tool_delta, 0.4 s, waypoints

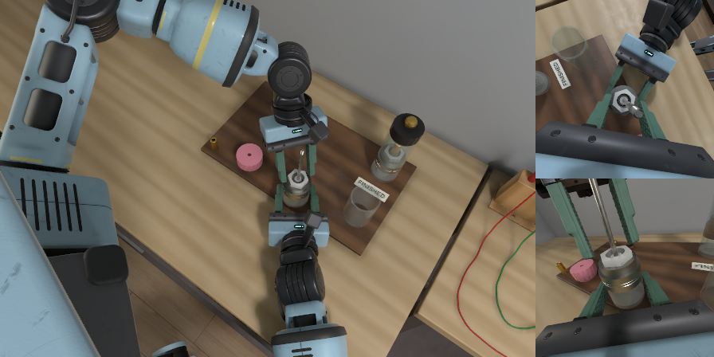R 62 737 353, 1 26 96, 100 0 -1, 57. L 59 668 363, 11 91 -40, -96 0 -27, 46. Base. Camera 774, 0 89 46, 100 -1 0

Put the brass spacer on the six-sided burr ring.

R501500500501499499489 L440560475500480500489 B499500500
